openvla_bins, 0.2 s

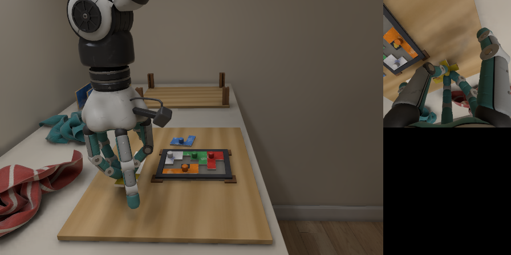R -120 73 483, 2 91 41, -100 4 -4, 7, tips 0 -11 146, 89 -29 145, 7 10 146, -7 10 146, -100 -32 140. Camera 322, -2 -91 -40

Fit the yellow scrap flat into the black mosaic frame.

145 122 140 127 67 101 0 128 128 128 128 128 128 128 128 128 128 128 128 128 128 128
